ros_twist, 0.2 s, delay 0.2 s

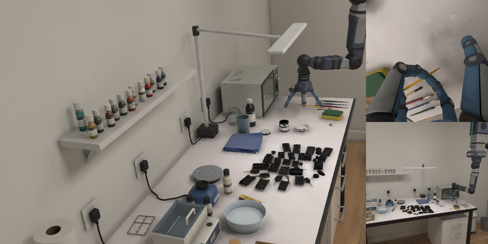R -153 247 799, -2 2 -100, 97 26 -1, 0, tips 0 -6 131, 93 0 144, 0 7 131, -96 0 143. Base. Camera -2363 -233 1731, 80 45 -40, 44 -89 -13

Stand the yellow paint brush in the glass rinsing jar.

twist: {linear: {x: -0.071, y: 0.073, z: 0.187}, angular: {x: 0.57, y: 0.31, z: 0.28}}
gripper: {position: 0.000}
thumb: {thumb_x: 0.000, thumb_y: 0.000, thumb_z: 0.000}
index: {index_x: 0.000, index_y: 0.000, index_z: 0.000}
middle: {middle_x: 0.000, middle_y: 0.000, middle_z: 0.000}
ring: {ring_x: 0.000, ring_y: 0.000, ring_z: 0.000}
cmd_vel: {linear: {x: 0.000, y: 0.000}, angular: {z: 0.00}}
